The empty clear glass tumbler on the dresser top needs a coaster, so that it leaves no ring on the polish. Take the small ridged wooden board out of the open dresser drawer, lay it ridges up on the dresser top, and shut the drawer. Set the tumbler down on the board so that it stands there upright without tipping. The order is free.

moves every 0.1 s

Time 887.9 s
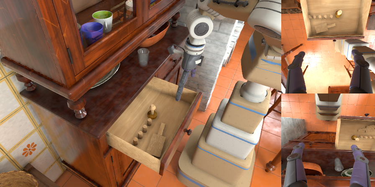C545 R578621479500600500447500415126t500426646i500574647e624540508 L544624384500600500553500585126t500575646i500426647e567536338

R502499500 L502498500
hold
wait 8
L501499500
L500500499501497500500
L498501496502492501500
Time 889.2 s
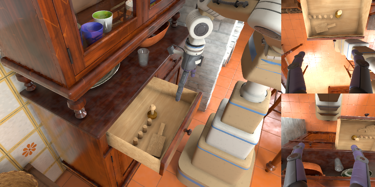C545 R578621479500600500447500415126t500426646i500574647e624540508 L544624384500600500552499585126t500575646i500426647e567537337

L495502493503487501500e503508489
L494504490505482500500e505511486
L492507487506478499500e506515482
L492511486507474498500e505522479
R502499501 L492515486507471497500e504527479
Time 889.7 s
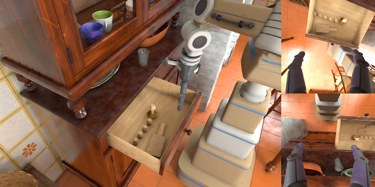C545 R578621479500600500447500415126t500426646i500574647e624540508 L539628379500599510520490597126t500575646i500426647e569544328

L494521487508468496500e504533478
L496527490508467494500
L499533495508467491500e499542484
L502539501508467488500e496548489
L506544509506469486500e491550496
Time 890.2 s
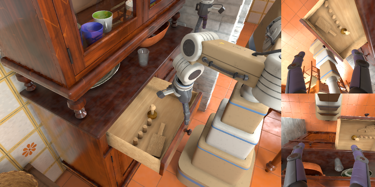C545 R578621479500600500447500415126t500426646i500574647e624540508 L537644375504596527460477589126t500575646i500426647e570565319

L509545517504473485500e485549504
L512546526501475484500e481551511
L514544531498479485500e478546519
L514541534495483486500e475540527
L514538535492486487500e472532534
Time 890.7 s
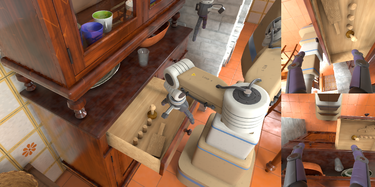C545 R578621479500600500447500415126t500426646i500574647e624540508 L543668389519593531422495563126t500575646i500426647e560589326

L512532532489489491500e471524539
L508527528486491495500e471515542
L503523522484493499500e472507545
L496517515483494503500e475499544
L489512510482495506500e477495546
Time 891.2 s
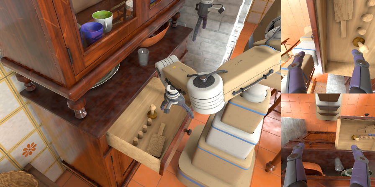C545 R578621479500600500447500415126t500426646i500574647e624540508 L545683402523597511414515548126t500575646i500426647e546596348

L483506504483496509500e481489542
L479500500484497512500e485485537
L476495497485497513500e488484535
L474492496487497513500e491485531
L475491496490497512500e493485527
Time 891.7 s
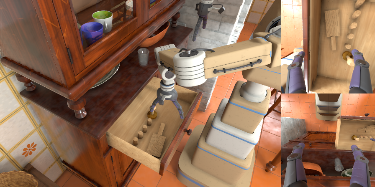C545 R578621479500600500447500415126t500426646i500574647e624540508 L532684401504599485408509538126t500575646i500426647e539589367

L479491496492498511500e495486522
L483490497494498509500e497490516
L490492498496499506500e498494512
L496496499
L500498500499500501500
